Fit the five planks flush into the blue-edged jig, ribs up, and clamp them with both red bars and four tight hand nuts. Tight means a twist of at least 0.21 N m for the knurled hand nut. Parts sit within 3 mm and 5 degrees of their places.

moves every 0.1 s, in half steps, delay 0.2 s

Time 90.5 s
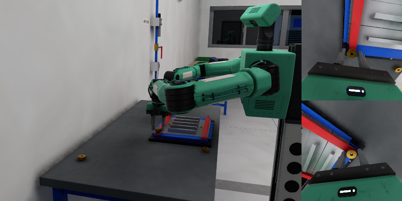C513 R526611657500600500432500573039e584553730 L505612578500600500600500491039e521550487

R502498499502384499500 L502498499502384499500e501508502
R502500499502384499500 L502500499502382499500
R502498499500382500500e495486498 L502498499500382500500
R502498499500382500500 L503498501500382500500
R502498499501382502500 L503498501500384500500e500510504
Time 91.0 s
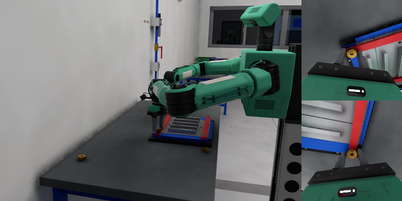C513 R526612657500600500405500470039e583550730 L505612578500600500551500586039e522553487

R502498499501382502500 L502500499500384500500
R501498502500384500500 L502498499502382499500
R503498501500384500500 L502498499502382499500e502514504
R502498499500382500500 L502498499500384500500
R502498499500382500500e494488496 L502498499500384500500
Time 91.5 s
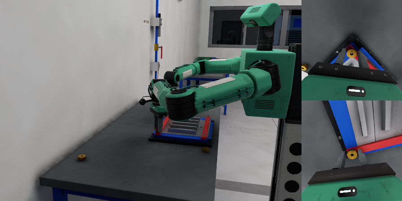C513 R526611657500600500475500403039e583548730 L505612578500600500454500589039e522556487

R502498499500400500478 L502498499500398500478
R502498499500480500500 L502498499500478500500e498496501
R502500499500566500500 L501500502501566502500
R502500499498604501500 L501500502501604502500
R501500502498612501500e499504498 L501500502500612500500
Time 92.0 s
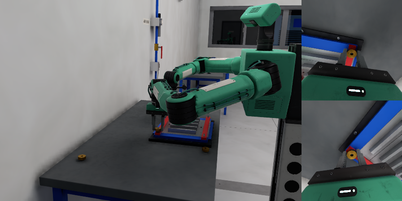C513 R526611657500600500552500415031e582546730 L505612578501600500404501528031e523558487

R501500502500612500500 L503500501500612500500
R501500502500610500500 L503500501500612500500e496486502
R501500502500610500500 L503500501500612500500
R502500504500612500500 L503500501501610502500
R502500504500612500500 L503500501501610502500e498490501
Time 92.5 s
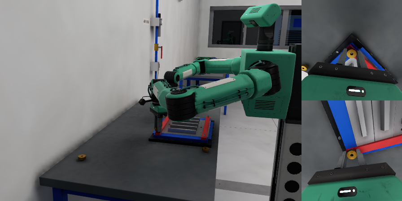C513 R526611657500600500445500416031e583548730 L505612578501600500486500599031e522554487

R502498504500612500500 L502500499500610500500
R502498504500610500500 L502500499498610501500
R503498505500610500500e502508499 L502500499498612501500e495490504
R504498503500612500500 L502500499500612500500
R504498503500612500500 L502500499500610500500
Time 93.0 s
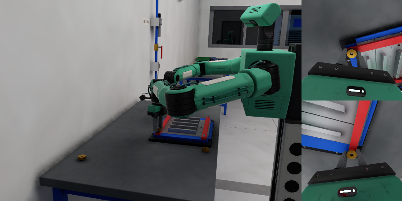C513 R526611657500600500400500507031e583552730 L505612578500600500579500561031e521551487

R504498503500610500500e502510499 L502500499498610501500e495488504
R504498503499610498500 L502500499499610503500
R504498503499612498500 L502500499501610502500
R505498502500612500500e502512499 L500500500500610500500
R504498503500612500500 L500498500501612502500e497488504
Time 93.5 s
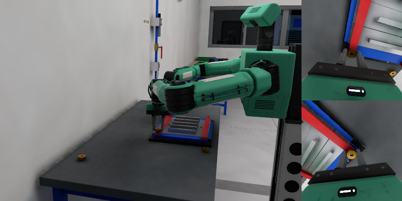C513 R526611657500600500458500591031e584555730 L505612578501600500592499461031e521548487

R504498503499612498500 L500498500501614502500
R503498501499614498500 L501498502501614502500
R502498504500614500500e501512497 L503498501501612502500
R502500504501612502500 L503498501501612502500
R504500503500604500500 L503498501500606500500e497490504
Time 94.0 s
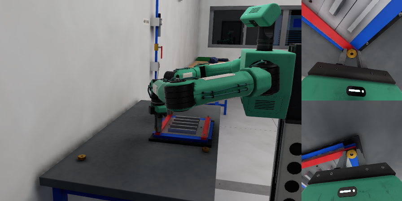C513 R526611657501600500558500581031e584558729 L505612578501600500511500401031e521546487

R504500503500568500500 L503498501500566500500
L503498501501524502500
hold
hold
R503498501500530500500
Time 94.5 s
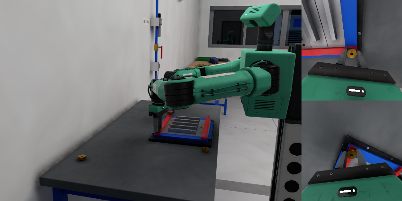C513 R526611657500600500594500534031e585560729 L505612578500600500453500412031e521545487

R503498501500556500500e499504498
R504500500500542500500
R504500500500516500500
hold
hold
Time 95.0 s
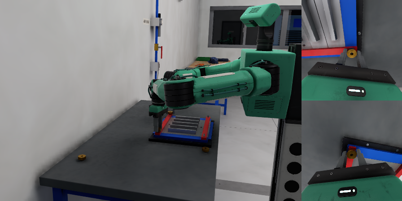C513 R526611657500600500600500509032e585561729 L505612578500600500452500412031e521545487

R503500501500524500500
R503500501500542500500
R504498500500530500500
hold
hold
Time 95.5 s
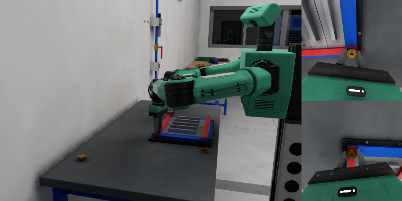C513 R526611657500600500599500489031e585562729 L505612578500600500452500412031e521545487

R503498501500456500514 L503498501500542500500
R503498501500414500509e496486502 L503498501500584500500
R502498499500400500500 L503498501500598500500
R502498499500398500500 L503498501500592500500
R502498499500398500500 L503498501502558499500e499496503
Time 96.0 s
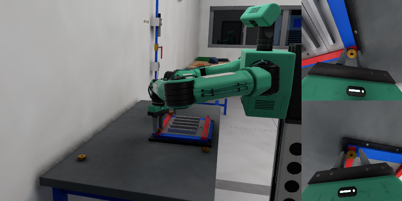C513 R526611657500600500598500519045e585560729 L505612578500600499428500431031e521544487

R503498501500398500500 L503498501500522500514
R503498501500400500500e496484502
R502498499501400502500 L503496501
R502498499501400502500 L500482500
R502500499500400500500 L498464496500496500500
